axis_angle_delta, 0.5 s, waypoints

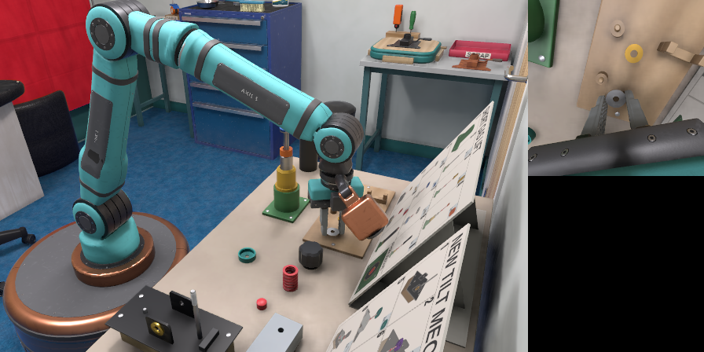R 773 -191 28, 0 0 -100, 97 26 0, 29. Camera 781 -970 606, -18 85 -50, 98 19 -3

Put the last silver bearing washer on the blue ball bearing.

position: -4.9 4.1 17.8; rotation: 0.00 -0.01 1.00 25.5; gripper: 1.9
